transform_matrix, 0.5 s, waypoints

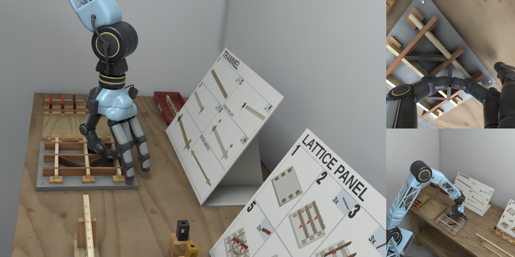R 542 -363 33, -2 2 -100, 47 -88 -2, 0, tips 0 -14 159, 30 95 176, 0 9 161, -30 95 176. Camera 115 -1386 569, 51 78 -38, 86 -50 11
matrix: 0.880 0.474 -0.021 0.542 0.474 -0.880 0.016 -0.363 -0.011 -0.024 -1.000 0.033; gripper: 0.000; thumb: 0.000 -0.014 0.159; index: 0.030 0.095 0.176; middle: 0.000 0.009 0.161; ring: -0.030 0.095 0.176

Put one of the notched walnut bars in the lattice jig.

matrix: 0.880 0.475 -0.011 0.541 0.475 -0.880 0.025 -0.363 0.002 -0.027 -1.000 0.021; thumb: 0.000 -0.005 0.153; middle: 0.000 -0.005 0.152
